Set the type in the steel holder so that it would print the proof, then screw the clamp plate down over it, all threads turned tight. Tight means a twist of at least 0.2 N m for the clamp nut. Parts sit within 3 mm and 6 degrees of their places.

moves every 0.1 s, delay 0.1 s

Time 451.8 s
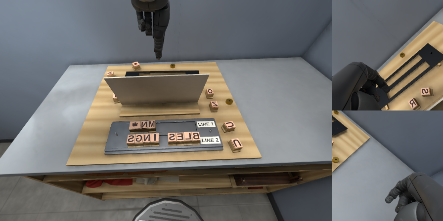C551 R608541297500600500494500600026t515519624i515575625m507543574r490540566l478539559e636542219 L495542337494600499500499400025t515481624i515425625m506457574r490460566l479461560e419497287 E507542

L518534530499466507500e567508517
L511544521499466506500e561518518
L506552513498466506500e554526517
L504552509498467506500e546537520
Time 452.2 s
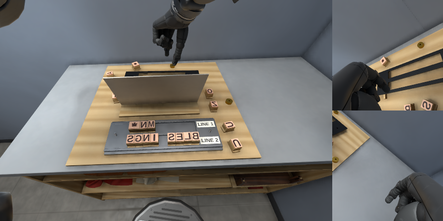C551 R608541297500600500494500600026t515519624i515575625m507543574r490540566l478539559e636542219 L502557348487599492547499412025t515481624i515425625m506457574r490460566l479461560e445499294 E507542

L502550506497469505500e538548524
L501547503497471504500e529554523
L499538501497476503500e521548518
L499526500498483502500e515536510
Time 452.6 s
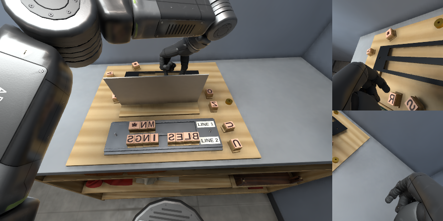C551 R608541297500600500494500600026t515519624i515575625m507543574r490540566l478539559e636542219 L503577350486597481580500440025t515481624i515425625m506457574r490460566l479461560e461517303 E507542

L498512499499491501500e508520505
hold
L499499499
hold
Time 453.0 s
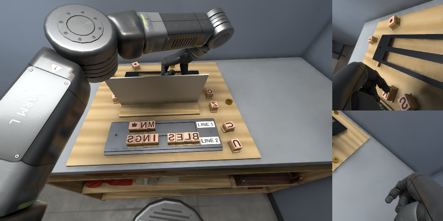C551 R608541297500600500494500600026t515519624i515575625m507543574r490540566l478539559e636542219 L503582350487597478586501450025t515481624i515425625m506457574r490460566l479461560e464527306 E507542

hold
L498508500
L497516500e497517506
L496520500e495524508
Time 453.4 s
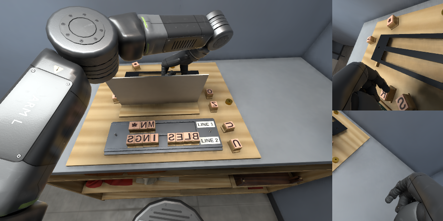C551 R608541297500600500494500600026t515519624i515575625m507543574r490540566l478539559e636542219 L503586351486597478586501449025t515481624i515425625m506457574r490460566l479461560e464530307 E507542

L496518499e496522507
L497514498
L498511496t500497500i500502500
L498506497
